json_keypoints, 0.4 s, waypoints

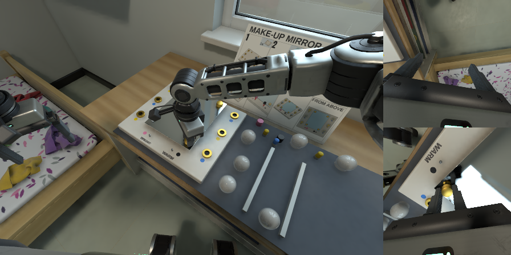R 411 40 68, 0 0 -100, 88 47 0, 24. L 299 385 156, 0 0 -100, -61 79 0, 104. Base. Head 5 52. Camera 114 6 509, 61 5 -79, 8 -100 0
{"right": {"points": [410.3, 40.4, 188.5, 391.6, 29.8, 68.4, 430.2, 50.4, 68.5]}, "left": {"points": [299.4, 384.7, 276.0, 261.1, 433.8, 156.1, 337.2, 335.8, 155.9]}, "base": [0.0, 0.0, 0.000], "head": [0.079, 0.907]}

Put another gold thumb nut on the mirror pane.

{"right": {"points": [411.4, 40.6, 184.4, 402.8, 45.4, 64.4, 420.8, 36.8, 64.5]}, "left": {"points": [300.1, 385.2, 275.4, 261.7, 434.2, 155.5, 337.8, 336.3, 155.2]}}
